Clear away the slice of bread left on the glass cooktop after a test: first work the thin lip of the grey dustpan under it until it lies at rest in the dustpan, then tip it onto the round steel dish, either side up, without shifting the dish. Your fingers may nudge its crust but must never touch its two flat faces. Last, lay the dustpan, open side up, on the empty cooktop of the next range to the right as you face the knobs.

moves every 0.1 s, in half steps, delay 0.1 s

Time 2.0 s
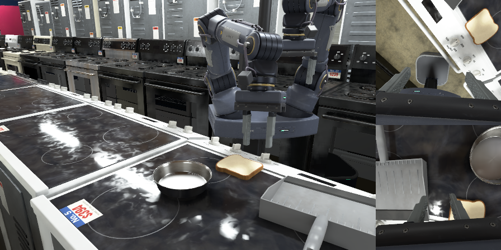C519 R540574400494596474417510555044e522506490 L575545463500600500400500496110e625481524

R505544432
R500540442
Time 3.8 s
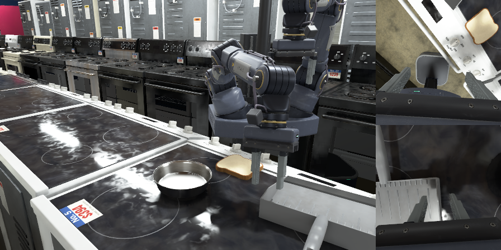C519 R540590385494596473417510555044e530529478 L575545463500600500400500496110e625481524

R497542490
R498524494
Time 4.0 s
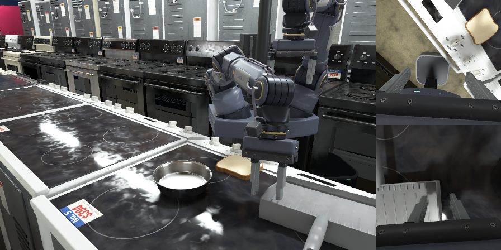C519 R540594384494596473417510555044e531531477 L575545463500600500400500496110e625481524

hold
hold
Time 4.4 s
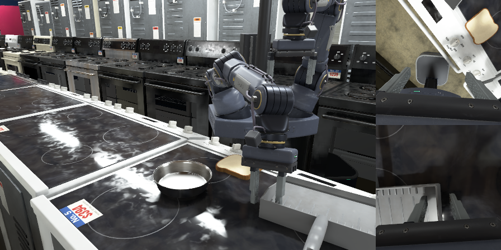C519 R539598383494596473417510555044e531534476 L575545463500600500400500496110e625481524

R501498504500502500460
R501498504500502500460
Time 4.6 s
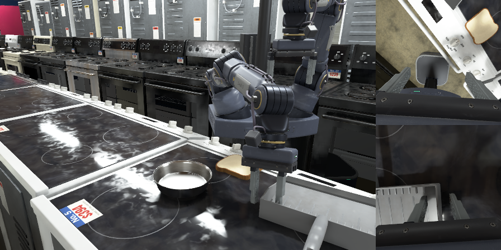C519 R539598383494596473418510556044e531534476 L575545463500600500400500496110e625481524

R502498503500500500460
hold
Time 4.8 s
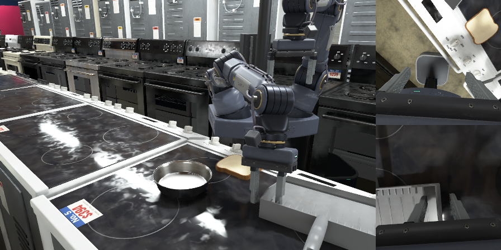C519 R539598383494596473418510556034e531534476 L575545463500600500400500496110e625481524

R500498503500500500466
hold
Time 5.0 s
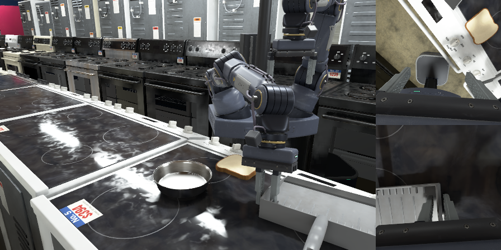C519 R540598383494596473418510556012e531534476 L575545463500600500400500496110e625481524

hold
hold
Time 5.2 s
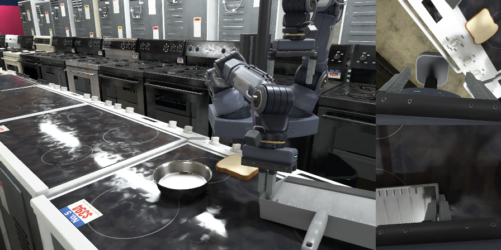C519 R539598383493596474418510556003e531534476 L575545463500600500400500496110e625481524

hold
hold
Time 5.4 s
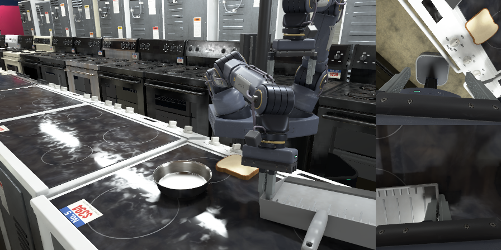C519 R539598383493596474418509556003e532535476 L575545463500600500400500496110e625481524

R502494503
R501474512
R502450522
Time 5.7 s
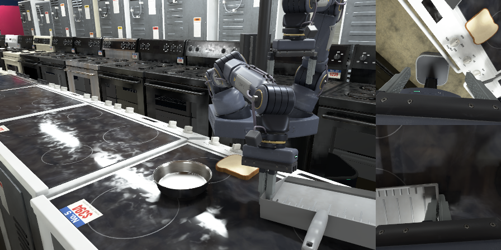C519 R539597383493596474418509556003e532535476 L575545463500600500400500496110e625481524

R496428534498502497500e467430526
R485424545499506498500
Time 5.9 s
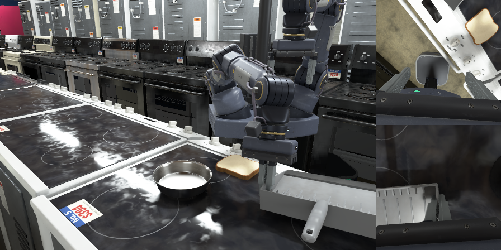C519 R539592385493596473418509556003e530529478 L575545463500600500400500496110e625481524

R463436560500512497500
R445460573502518499500
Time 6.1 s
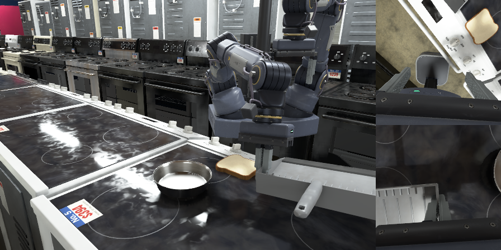C519 R537584390492596473419510558003e526520482 L575545463500600500400500496110e625481524

R430478583502526499500
R427490588502528499500
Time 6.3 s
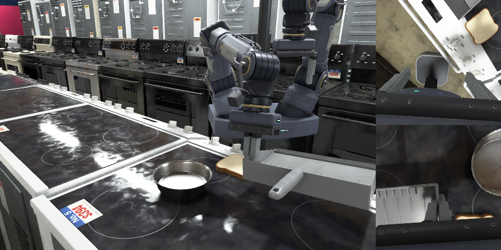C519 R530581398490596474424509564003e521511487 L575545463500600500400500496110e625481524

R425496589502528499500
R426498591502530499500
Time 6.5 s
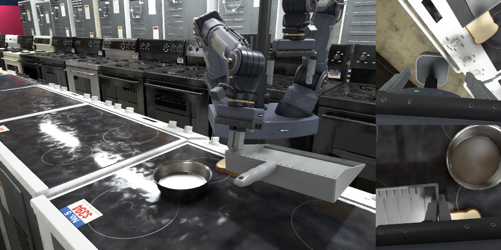C519 R522581407487596476431509572003e516503494 L575545463500600500400500496110e625481524

R427498592503530498500
R430496595502530499500
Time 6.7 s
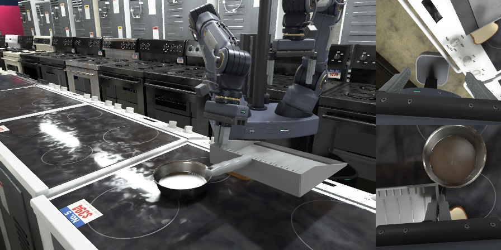C519 R514581417484596478440508579003e512498501 L575545463500600500400500496110e625481524

R431496597502532499500e469462565
R432496601503534500500e472466565
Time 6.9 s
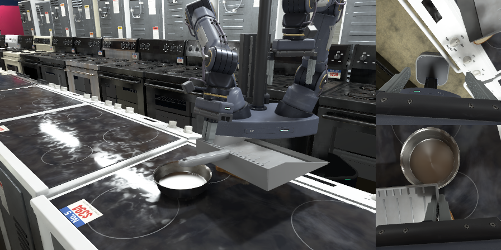C519 R504581429481596481452507587003e507491511 L575545463500600500400500497110e625481524

R437496598503532500500
R440496598502532499500
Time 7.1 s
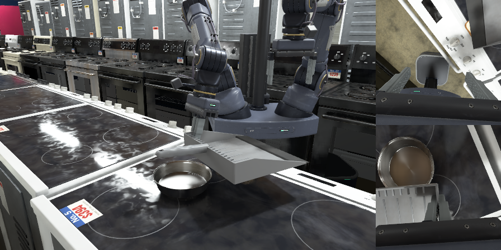C519 R499581437479597484460506591003e506489515 L575545463500600500400500496110e625481524

R441496602502534499500
R445496604502536499500 L502502499
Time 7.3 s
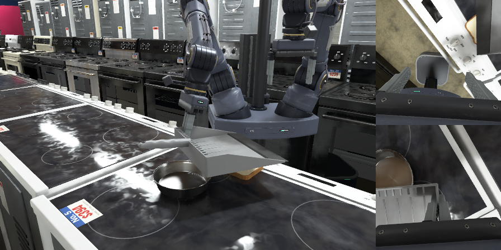C519 R492581448478597488471506596003e504486521 L575545463500600500400500496110e625481524

R447496605501536502500 L501512482496506501500
R448496609501538502500 L502524460491512502500
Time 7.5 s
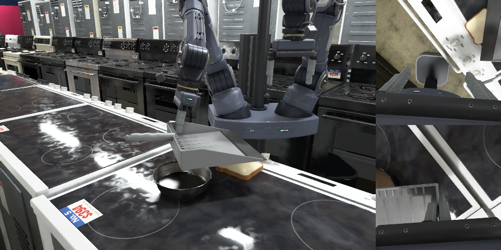C519 R486581458476597492484505599003e503483528 L575545463500600500400500497110e624481524

R453494605503538500500 L502538440487516503500
R454494607503540500500 L500548426484520505500
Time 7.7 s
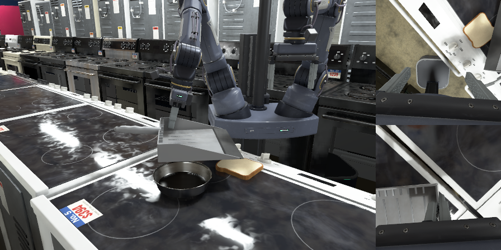C519 R480580472474597497501503600003e503480539 L574550456499600495400499504110e623483520

R457494610501544502500 L499554414481524505500
R459494610501546502500 L498554410479524506500
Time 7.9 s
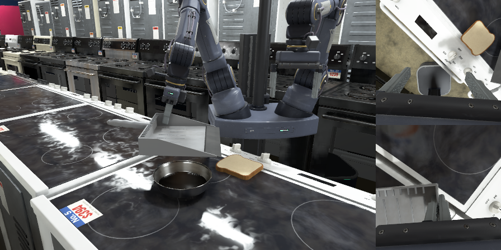C519 R475580484474596502517502598003e503478545 L574556447497599489401498512110e622486516

R464492607500546500500 L497554411479524506500
R468494601500546500500 L497554411479524506500
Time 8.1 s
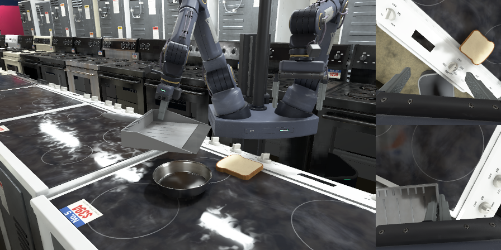C519 R472580492474596506529502596003e503478549 L574560440494599484402497518110e622488513

R471494596501544502500 L499556412480524503500
R476494590504544502500 L499556412480524503500
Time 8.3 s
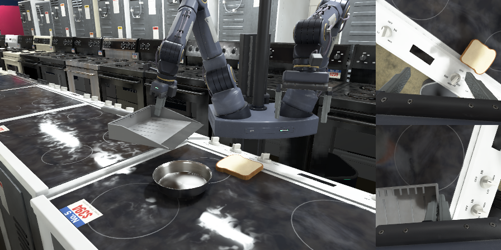C519 R468580503475596511546501589003e504477555 L573566430491597478404498527110e621491508

R480496579501544502500 L496556417481524505500
R485506568501542502500 L495558428481522505500
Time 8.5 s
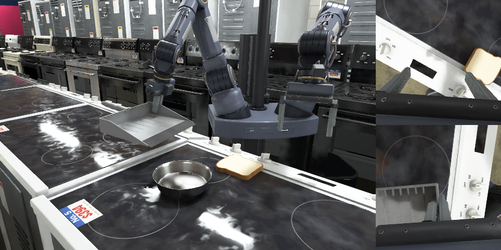C519 R465579513478596518563500578003e505476560 L573574419487595472407499538110e621499500

R493530543501530502500 L490562457485514504500
R504552515500516500500 L486564488492508503500
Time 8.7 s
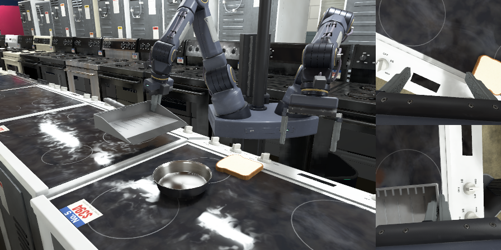C519 R464581518480596521571499571003e506476561 L573579414485594468410500543110e621502498

R509558498498506501500 L487558505
R512552493 L490546513
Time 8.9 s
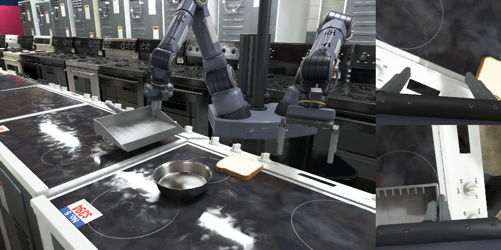C519 R464587519481596523574498567003e504477556 L571586413483593467411500545110e620504496

R509532495 L494526512
hold
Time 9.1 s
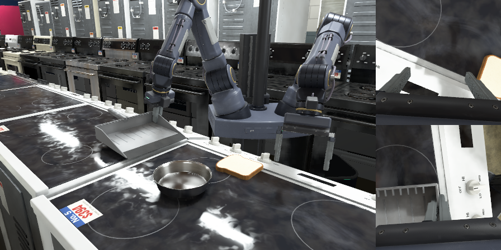C519 R465593518481595523574499567003e502478550 L569590414483593467411500545110e619506495

hold
hold
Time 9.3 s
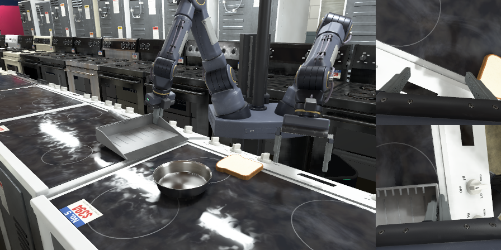C519 R465593518481596522574499567003e502478550 L569590414483593467411500545110e619506495

R501496502497500502500 L501498502
hold
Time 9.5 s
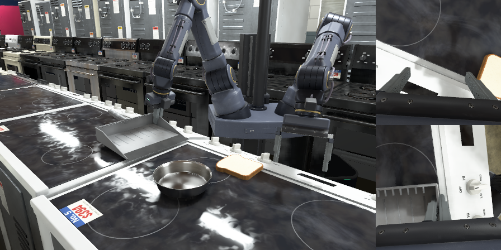C519 R465593518481596522574499567003e502478550 L569590414483593467411500545110e619506495

L502498503
hold
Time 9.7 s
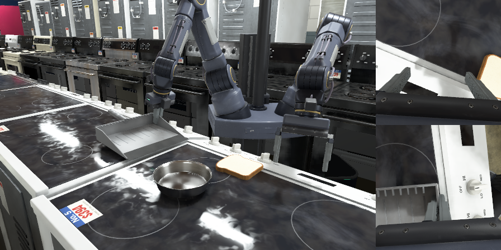C519 R465593518480596522574500567003e502478550 L569590415483593467411500545110e619506495

L502496503
hold
hold
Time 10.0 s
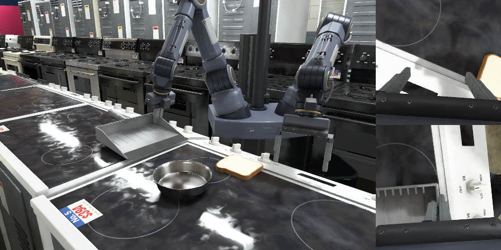C519 R465593518480596522574500567003e502478550 L569590415483593467411500545110e619506495

hold
L492518506
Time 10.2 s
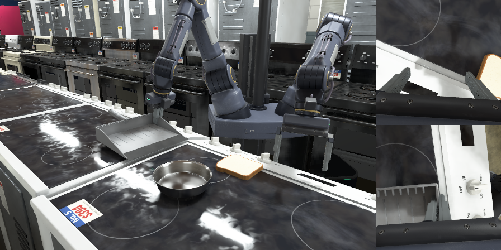C519 R465593518480596522574500567003e502478550 L569590415483593467411500545110e619505495

L485538510
L477544513
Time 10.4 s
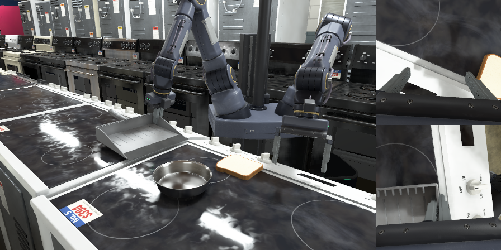C519 R465593518480596522574500567003e502478550 L568593415483593467411500545110e618506495

L475532514
L463518521
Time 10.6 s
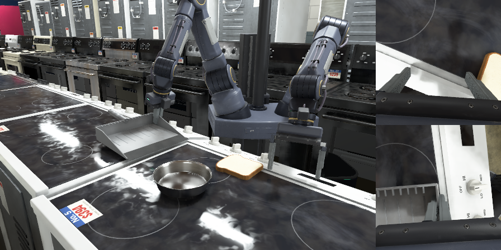C519 R465593518480596522574500567003e502478550 L566597416483593467411500545110e616508494

L453506527
L447500529
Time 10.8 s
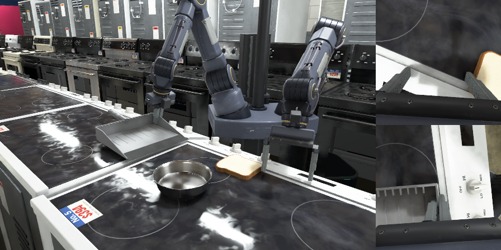C519 R465593518480596522574500567003e502478550 L561599418483593467411500545110e613509494

L445498530
L443498532
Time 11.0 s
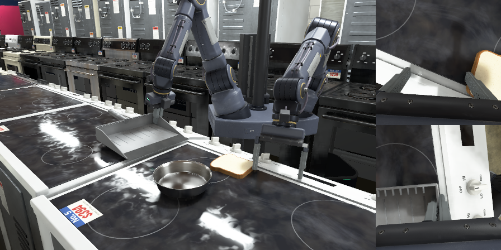C519 R465593518480596522574500567003e502478550 L554599422483593467411500545110e607509497

L446498532
L445498530
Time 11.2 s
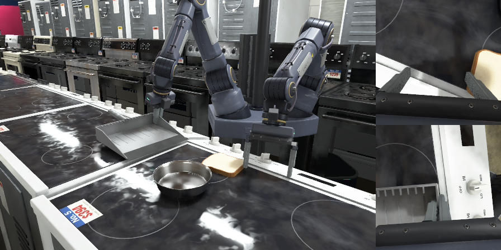C519 R465593518480596522574500567003e502478550 L548599425483593467410500545110e603509498

L445498530
L445500530
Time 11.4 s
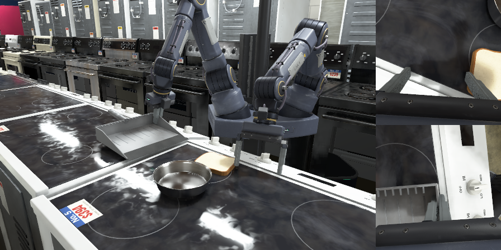C519 R465593518480596522574500567003e502478550 L542599428483593467410500545110e599510500

L445498530
L445498530
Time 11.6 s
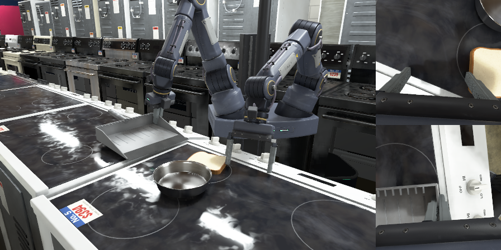C519 R465593518480596522574500567003e502478550 L536599431483593467410500545110e595511501

L446500532
L449500529
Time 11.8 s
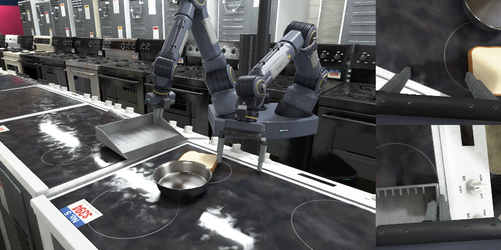C519 R465593518480596522574500567003e502478550 L531599433483593467410500545110e593511502

L457498526
L474498515
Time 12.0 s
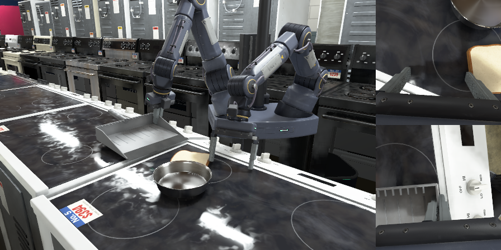C519 R465593518480596522574500567003e502478550 L526599436483593467410500544110e590513504

L492498506
hold
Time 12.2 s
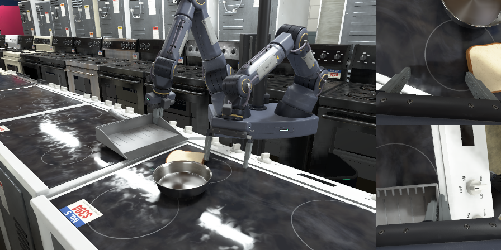C519 R465593518480596522574500567003e502478550 L524599437483593467410500545110e588514505

hold
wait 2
L502498483497508502500
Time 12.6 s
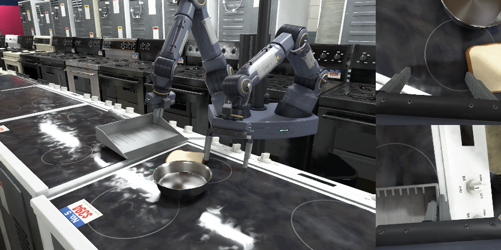C519 R465593518480596522574500567003e502478550 L524599437483593467410500545110e588514505

L502498463495516504500
L500498452494518505500
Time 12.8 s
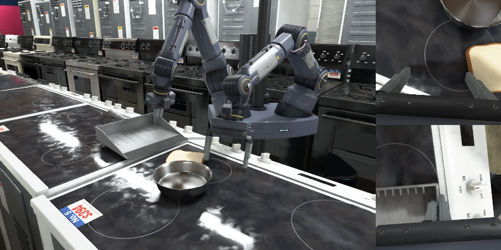C519 R465593518480596522574500567003e502478550 L523599436482592466411500547110e588514504

L497498454494520505500
L494496459494520505500
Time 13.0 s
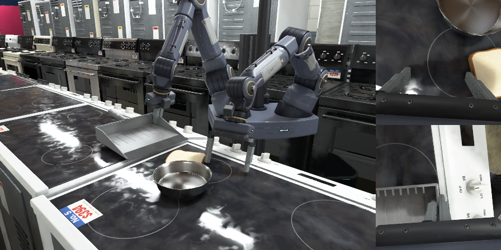C519 R465593518480596522574500567003e502478550 L523599429477591466416499554110e591519499

L492496463494520505500
L487498467492520506500
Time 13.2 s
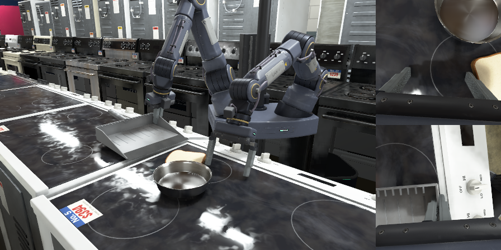C519 R465593518480596522574500567003e502478550 L522599425474590466420499560110e592522496

R502500499 L485498471492520506500
R504510489496500501500 L483498472494520505500
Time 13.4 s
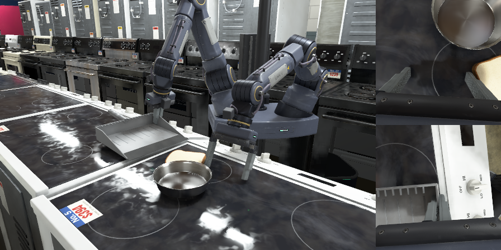C519 R465593518480596522574500567003e502478550 L521599422470589466424499565110e592524495

R510520480 L483498478494518505500
R516518472497500500500 L478498497495512504500
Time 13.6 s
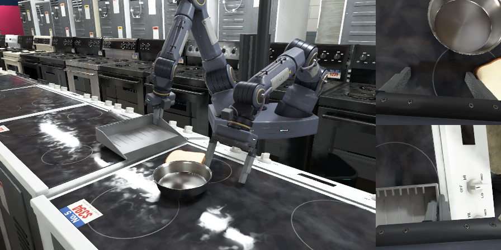C519 R466594517480596521574500567003e502478549 L519599419466588466429500570110e592528493

R525508467497500500500 L474496518
R531500468 L471496531
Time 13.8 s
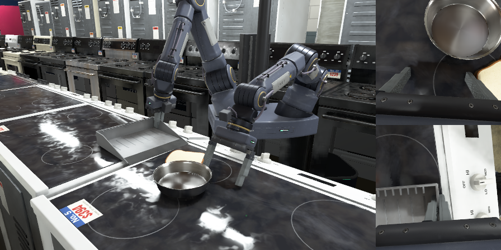C519 R467597514481596521574500567003e501479545 L517599418463587466432500573110e592530493

R535498467 L475498533
R534498468 L476498531
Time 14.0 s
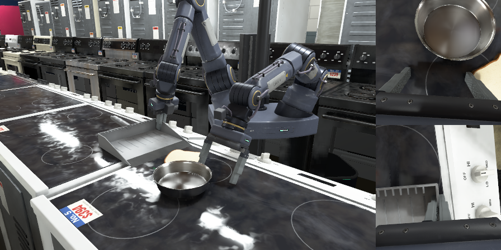C519 R470597510481596520574500567003e501479543 L514599421463587466432500574110e590529494

R534498466 L476498531
R533498467 L476498531
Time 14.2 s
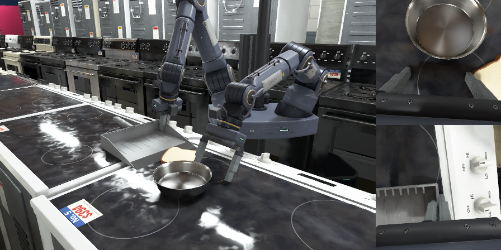C519 R473597507481596520574500567003e501480542 L511599424463587466432500574110e589529495

R533498467 L476498531
R531498468 L476496531
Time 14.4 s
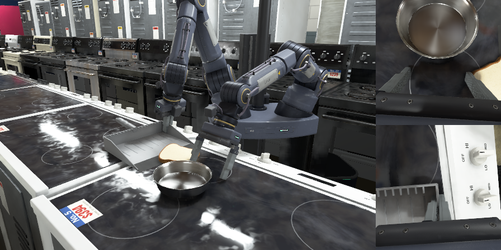C519 R477597503481596520574500567003e502480539 L508599427463587466432500574110e587528497

R531498468 L476496531
R533498467 L476492531
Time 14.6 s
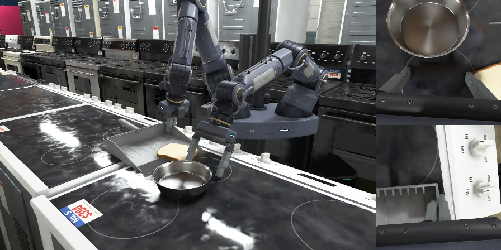C519 R480597499481596520574500567003e502480537 L506599430463587466432500574110e585527498

R531498471 L480488526
R519498482500498503500 L498486507
